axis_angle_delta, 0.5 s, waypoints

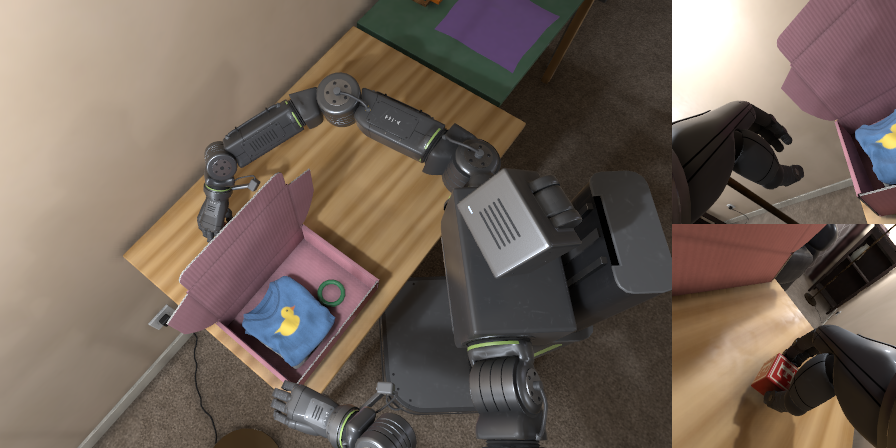R 625 -191 38, 0 0 -100, 41 91 -1, 30, tips 13 18 104, 17 61 105, 3 61 105, -11 54 102, -23 56 92. L 424 209 241, 38 -18 -91, -82 38 -42, 27, tips 13 -20 105, 18 -59 105, 3 -59 105, -11 -60 102, -23 -60 92. Base. Camera 323 269 1116, 3 -40 -92, -100 3 -4

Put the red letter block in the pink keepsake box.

right position: -12.5 -10.6 5.9; rotation: 0.00 -0.02 -1.00 15.9; gripper: 1.6; thumb: 0.1 1.8 -0.5; index: 0.1 -1.0 -0.3; middle: 0.0 -0.7 -0.2; ring: 0.0 0.0 0.0; little: 0.0 0.0 0.0
left position: 0.0 0.0 0.0; rotation: 0.28 -0.95 0.09 0.1; gripper: 2.6; index: 0.0 0.0 0.0; middle: 0.0 0.0 0.0; ring: 0.0 0.0 0.0; little: 0.0 0.1 0.0
base: 0.0 0.0 0.0
